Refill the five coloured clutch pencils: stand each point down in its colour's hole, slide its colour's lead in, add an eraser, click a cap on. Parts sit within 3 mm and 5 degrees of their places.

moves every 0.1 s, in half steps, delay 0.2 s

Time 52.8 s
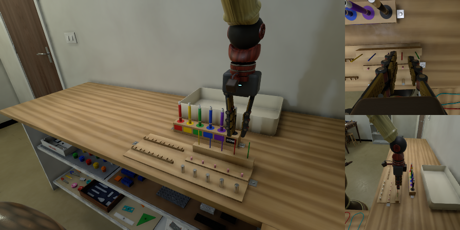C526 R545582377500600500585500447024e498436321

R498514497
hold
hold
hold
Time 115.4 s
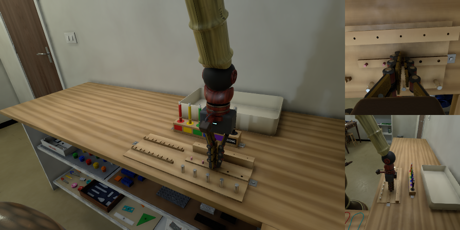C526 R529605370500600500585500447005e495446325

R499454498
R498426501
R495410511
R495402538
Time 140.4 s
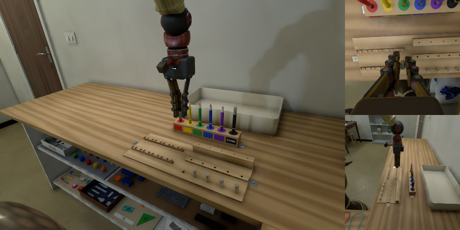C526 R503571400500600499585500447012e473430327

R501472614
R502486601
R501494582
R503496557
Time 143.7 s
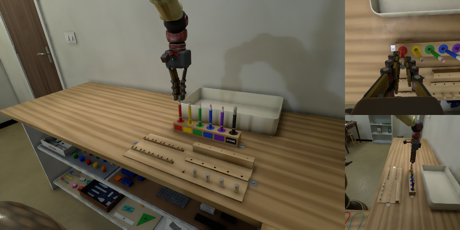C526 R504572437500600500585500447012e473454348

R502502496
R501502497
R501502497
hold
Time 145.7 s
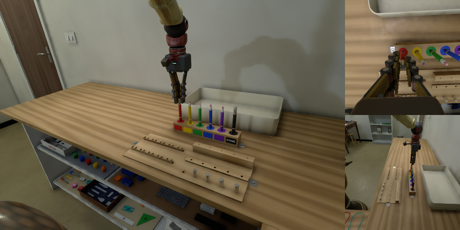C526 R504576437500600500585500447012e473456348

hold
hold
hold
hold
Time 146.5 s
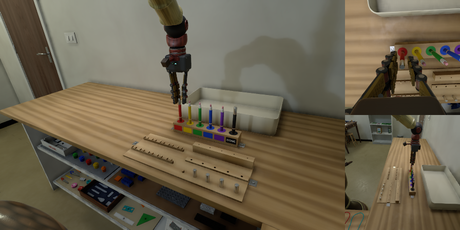C526 R504576437500600500585500447023e473455348

R504468461
R509482433
R514504405
R517520388
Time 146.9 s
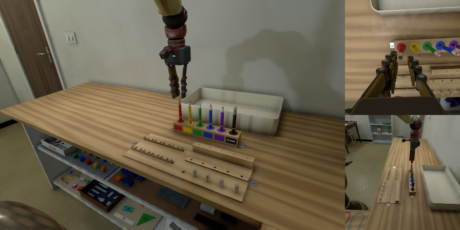C526 R504568433500600501585500447023e473448344

R515532382
R514540383
R513544386
R513544386
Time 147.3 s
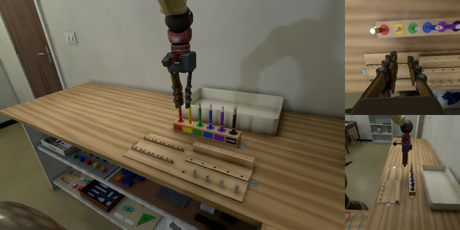C526 R507572411500600501585500447023e474437333

R512542384
R512544384498500501500
R511542390
R511540400
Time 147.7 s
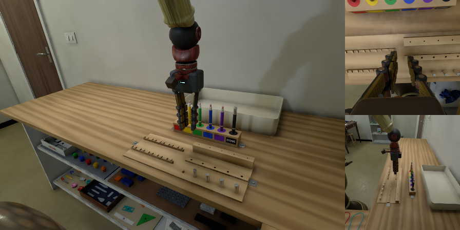C526 R509582387500600501585500447023e478432325

R508538421
R506534445
R503532469
R501534487
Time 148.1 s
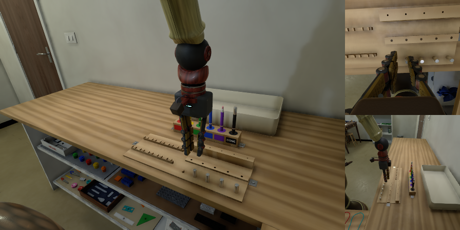C526 R512591366499600501585501447023e482432319

R498536494
R499534498
R499530498
R498528497
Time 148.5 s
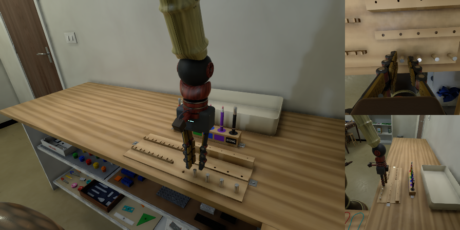C526 R512599362499600500585501447023e485437321

R499518498
R499508498
hold
hold
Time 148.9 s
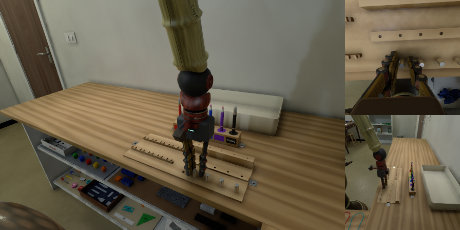C526 R512605362499600500585500447023e487441323

hold
hold
R498496501
hold
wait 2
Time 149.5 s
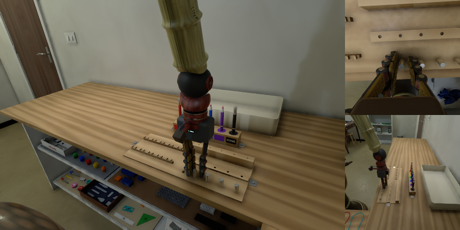C526 R512606363500600500585500447023e487442324

R497496499
R498496501
R498496501
hold
hold
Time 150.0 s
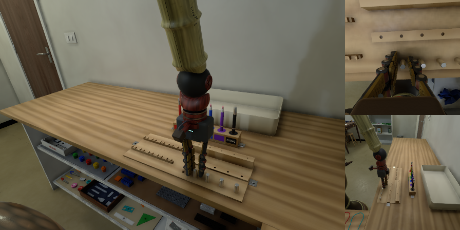C526 R512605363500600500585500447023e487442324

hold
R499498498500500500478
hold
hold
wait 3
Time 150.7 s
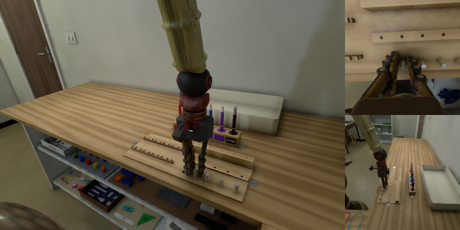C526 R512606363500600500585500447018e487442324

hold
hold
R499486498
R499470498
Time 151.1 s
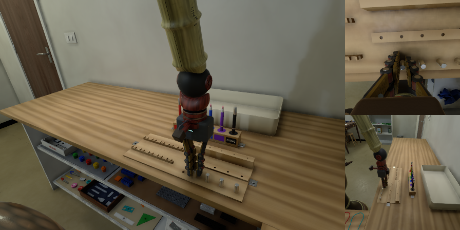C526 R512606363500600500585500447012e487442324

R500446500
R500422500
R500406514
R500404542
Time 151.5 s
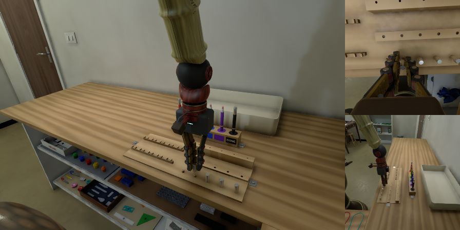C526 R512598363500600500585500447012e485438322

R500416570
R503432595
R504442607
R503446610
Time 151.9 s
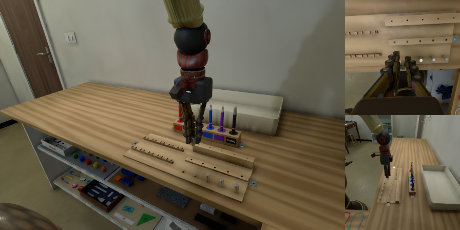C526 R512580374500600500585500447012e479428317

R503446610502500499500
R503448610
R502456611
R503468613
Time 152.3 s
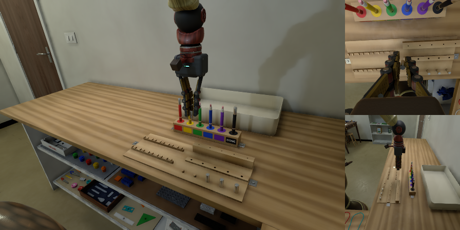C526 R513569398500600499585500447012e477430325

R504480607
R503490593
R503496571
R503496547
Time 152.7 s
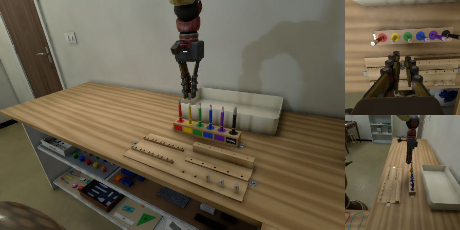C526 R513564421500600499585499447012e477440336

R501494526
hold
hold
hold
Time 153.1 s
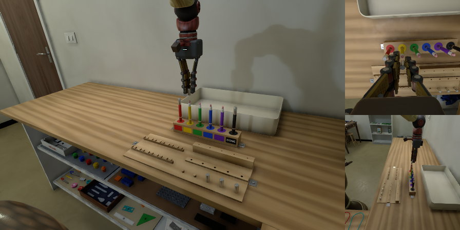C526 R514563431500600500585500447012e477448342

hold
hold
R501498497
R502498496
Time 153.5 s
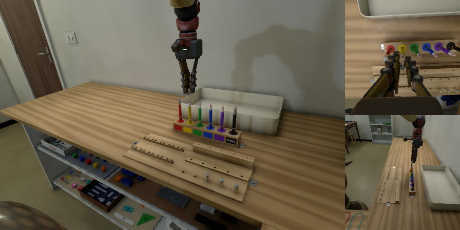C526 R514564431500600500585500447012e477448342

hold
hold
hold
R501510497
R499524498
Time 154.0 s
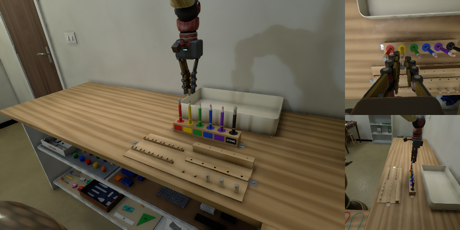C526 R514564431500600500585500447012e478448342

R499530498
R501522497
R501514497
R499512496
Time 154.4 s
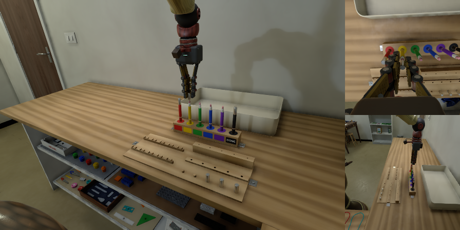C526 R514569431500600500585500447012e478450343

R501508497
R501508497
R501504497
R501504497
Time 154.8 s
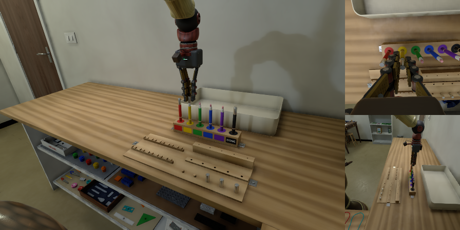C526 R514572431500600500585500447012e478452344

hold
hold
hold
hold
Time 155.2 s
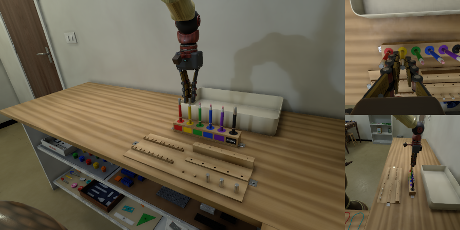C526 R514573431500600500585500447012e478453345

hold
hold
R499504496
R499512496
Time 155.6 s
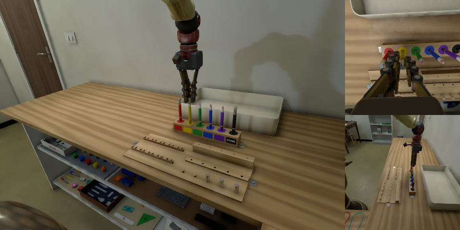C526 R514573431500600500585500447012e478453345

R499520496
R501518497
R499514496
hold
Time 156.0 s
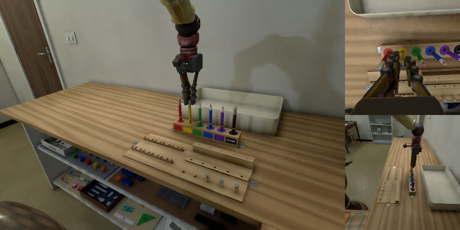C526 R514576431500600500585500447012e479454345

R499506496
R499500496
R499498496
hold
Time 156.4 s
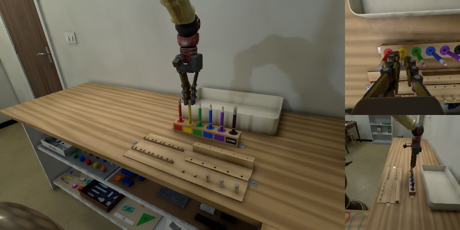C526 R514576431500600500585500447012e479455345

hold
hold
hold
R501498497500500500511
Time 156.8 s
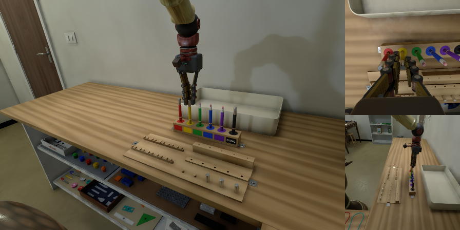C526 R514576431500600500585500447012e479454345

hold
hold
hold
hold
hold
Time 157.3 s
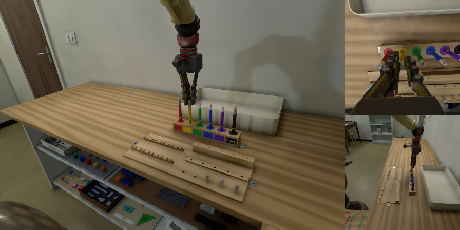C526 R514576431500600500585500447015e479454345

R499494496
R498482494
R499466491
R500456486
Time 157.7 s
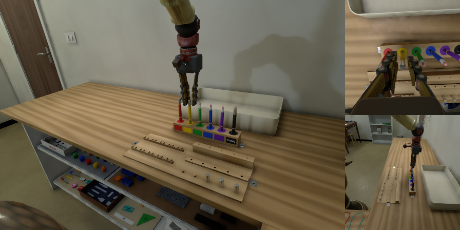C526 R514576431500600500585500447023e478454345

R500458476
R505474451
R511490422
R513512396
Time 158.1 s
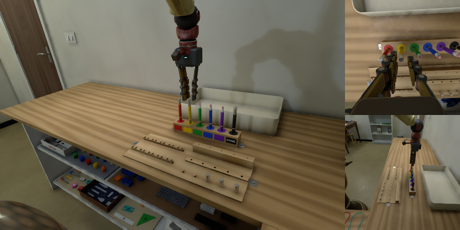C526 R514569428500600500585500447023e478448342

R515524385
R513538382
R513542386
R509546387498500501500
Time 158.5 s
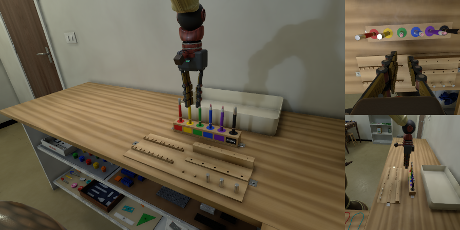C526 R516571409500600501585500447023e479438332

R509544387
R511544386
R511542386
R509542394
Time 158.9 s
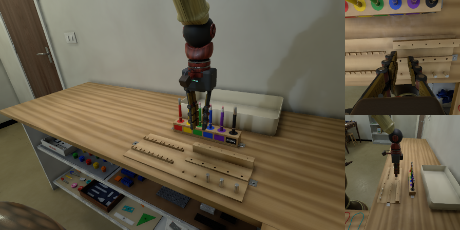C526 R518581385500600501585501447023e482433323

R508540409
R505536433
R504532456
R500532478
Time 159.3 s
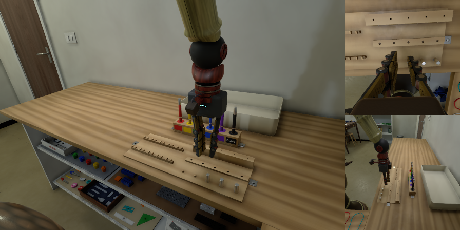C526 R520590363500600501585501447023e487432316

R499534491
R498534497
R499532498
R499530498
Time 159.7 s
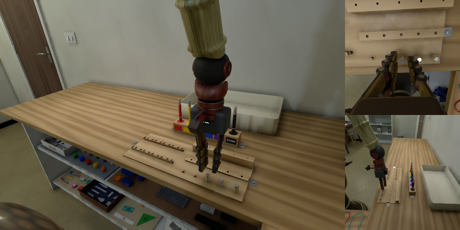C526 R521598357499600500585501447023e490436317

R499526498
R499514498
hold
hold
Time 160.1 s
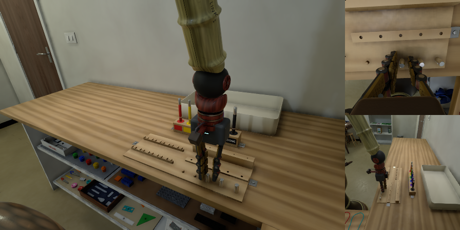C526 R521605357499600500585500447023e492442319

hold
hold
R497496499
R497496502
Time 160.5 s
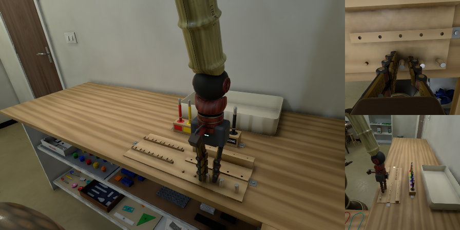C526 R521606357500600500585500447023e492442320

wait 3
R499496498500500500478
hold
hold
R499498498
hold
